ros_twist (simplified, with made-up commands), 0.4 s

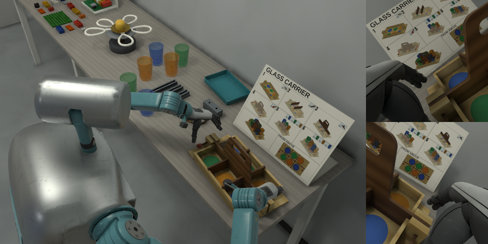R 583 -183 78, 12 20 -97, 99 4 13, 96, tips 16 -12 123, 21 106 124, 4 106 125. L 578 161 85, 14 -21 -97, -99 -1 -14, 96, tips 15 12 123, 21 -106 124, 4 -106 125. Base. Camera 32 -638 1086, 34 63 -70, 88 -47 1

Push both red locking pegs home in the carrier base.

right_twist: {linear: {x: 0.007, y: -0.004, z: -0.023}, angular: {x: 0.00, y: 0.00, z: -0.03}}
right_gripper: {position: 0.096}
right_thumb: {thumb_x: 0.000, thumb_y: 0.000, thumb_z: 0.000}
right_index: {index_x: 0.000, index_y: 0.000, index_z: 0.000}
right_middle: {middle_x: 0.000, middle_y: 0.000, middle_z: 0.000}
left_twist: {linear: {x: 0.000, y: 0.000, z: -0.025}, angular: {x: 0.00, y: 0.00, z: 0.01}}
left_gripper: {position: 0.096}
left_thumb: {thumb_x: 0.000, thumb_y: 0.000, thumb_z: 0.000}
left_index: {index_x: 0.000, index_y: 0.000, index_z: 0.000}
left_middle: {middle_x: 0.000, middle_y: 0.000, middle_z: 0.000}
cmd_vel: {linear: {x: 0.000, y: 0.000}, angular: {z: 0.000}}
